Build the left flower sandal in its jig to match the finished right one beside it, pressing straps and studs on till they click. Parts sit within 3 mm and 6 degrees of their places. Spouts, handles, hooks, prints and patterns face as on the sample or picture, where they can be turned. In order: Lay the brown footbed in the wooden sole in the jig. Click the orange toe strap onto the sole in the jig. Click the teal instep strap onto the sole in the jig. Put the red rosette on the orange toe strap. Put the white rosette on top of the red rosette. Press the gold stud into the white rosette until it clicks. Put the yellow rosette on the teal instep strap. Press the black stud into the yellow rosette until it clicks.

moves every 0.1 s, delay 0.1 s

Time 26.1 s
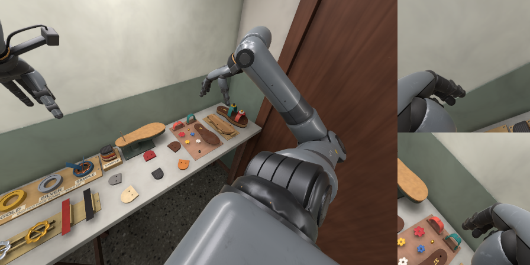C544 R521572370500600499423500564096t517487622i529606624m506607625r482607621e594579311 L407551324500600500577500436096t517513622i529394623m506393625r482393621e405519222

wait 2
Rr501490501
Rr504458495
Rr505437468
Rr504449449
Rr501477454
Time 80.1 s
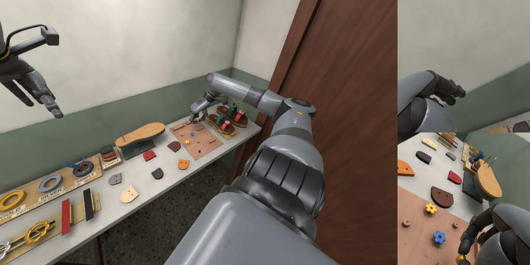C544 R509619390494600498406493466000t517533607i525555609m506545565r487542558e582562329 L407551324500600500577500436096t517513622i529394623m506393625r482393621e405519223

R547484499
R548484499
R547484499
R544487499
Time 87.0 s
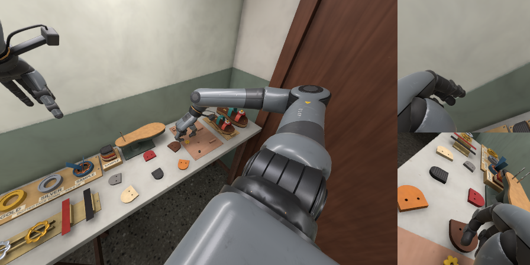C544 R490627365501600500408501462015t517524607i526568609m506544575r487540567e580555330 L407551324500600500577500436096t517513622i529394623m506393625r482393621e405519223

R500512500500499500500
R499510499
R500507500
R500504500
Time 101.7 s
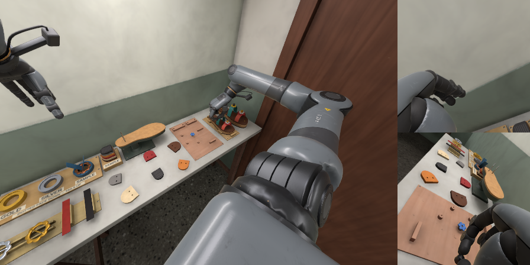C544 R531612393493600497406493466000t517534608i525555609m506544565r487541558e586554325 L407551324500600500577500436096t517513622i529394623m506393625r482393621e405520222

R516486523500501499500
R510496515
R506505508
R502506504
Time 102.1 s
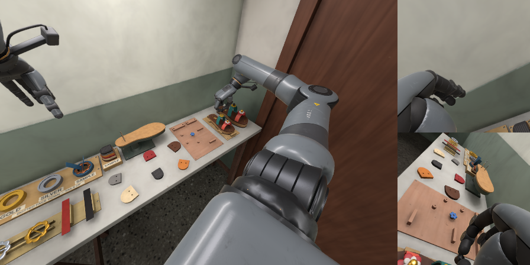C544 R536609399494600497406493466000t517534608i525555609m506544565r487541558e583554328 L407551324500600500577500436096t517513622i529394623m506393625r482393621e405519222

hold
hold
R500500499
hold
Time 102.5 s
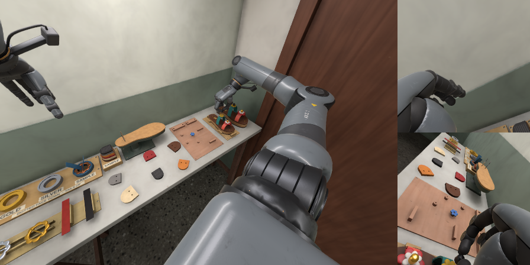C544 R536610400494600497406493466000t517534608i525555609m506544565r487541558e582555329 L407551324500600500577500436096t517513622i529394623m506393625r482393621e405519223

R500505500
R500510501501500499500
R500511501501500498500
R500508500
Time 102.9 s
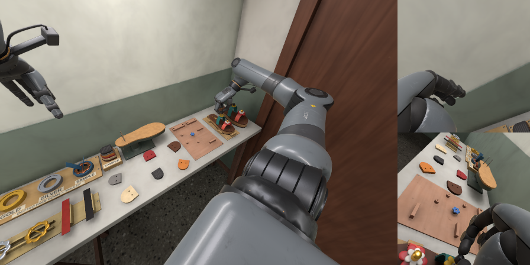C544 R536613400496600498406495466000t517534608i525555609m506544565r487541558e581556329 L407551324500600500577500436096t517513622i529394623m506393625r482393621e405519222

R500505500
R500504500
R500504500
R500505500
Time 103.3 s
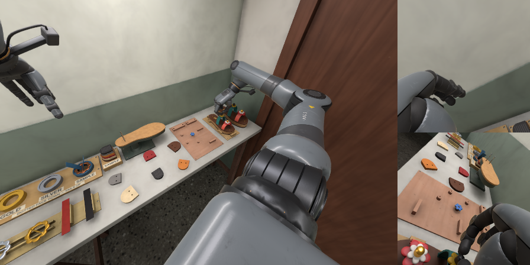C544 R536615400496600498406495466000t517534608i525555609m506544565r487541558e581558329 L407551324500600500577500436096t517513622i529394623m506393625r482393621e405519223

hold
hold
hold
Rt501507497i499494498r500501500
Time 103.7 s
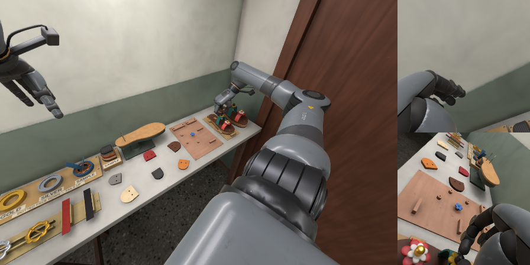C544 R536615401496600498406495466000t517534607i525555609m506544565r487541558e581558330 L407551324500600500577500436096t517513622i529394623m506393625r482393621e405519223

R501504499t501508496i499493497m500500502r500500502
R501505500t501509496m500500503
R501507500i499492496r500499502
R501508500t502510496m500500502
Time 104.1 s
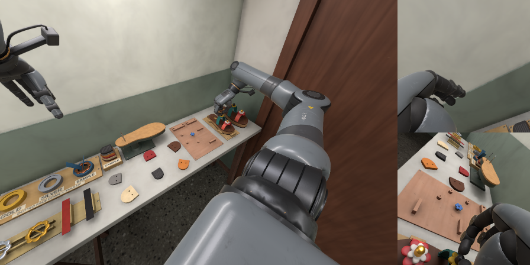C544 R536616401496600498406495466000t517534607i525555609m506544568r487541560e581558330 L407551324500600500577500436096t517513622i529394623m506393625r482393621e405519223

R501509500t502511495i499491495r500500501
R501512500
R501514500
R501516500t502512495i499489494
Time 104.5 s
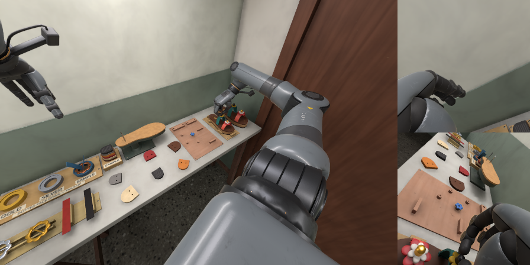C543 R536616401496600499406495466000t517533606i525555608m506544569r487541561e581559331 L407550324500600500577500436096t517513622i529394623m506393625r482393621e405519224

R502517500
R502517500t503514496i499488495m500500499
hold
Rt503515495i499488494r500500499
hold
R502516500t502512496i499490495
R502512500t501504499i500496499e501500499
